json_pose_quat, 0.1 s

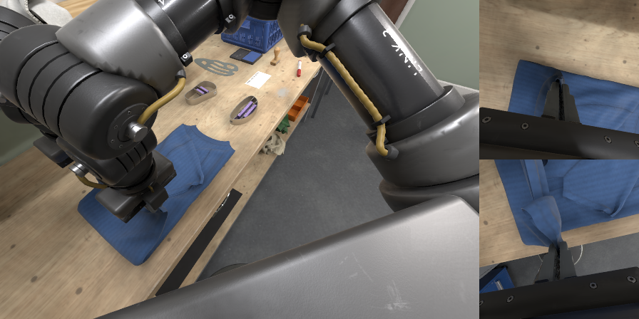R 323 100 307, 9 11 -99, 62 -78 -3, 5. L 487 233 306, 25 24 -94, 62 -78 -3, 4. Base. Head -17 54. Camera 120 -21 687, 55 -17 -81, -30 -95 0
{"right": {"position": [0.323, 0.100, 0.307], "rotation": [0.039, -0.942, -0.328, -0.061], "gripper": 0.005}, "left": {"position": [0.487, 0.233, 0.306], "rotation": [0.073, -0.930, -0.322, -0.161], "gripper": 0.004}, "base": [0.000, 0.000, 0.000], "head": [-0.301, 0.951]}

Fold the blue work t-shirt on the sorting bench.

{"right": {"position": [0.320, 0.110, 0.307], "rotation": [0.040, -0.936, -0.344, -0.060], "gripper": 0.000}, "left": {"position": [0.480, 0.247, 0.306], "rotation": [0.078, -0.925, -0.339, -0.155], "gripper": 0.001}, "base": [0.000, 0.000, -0.023]}
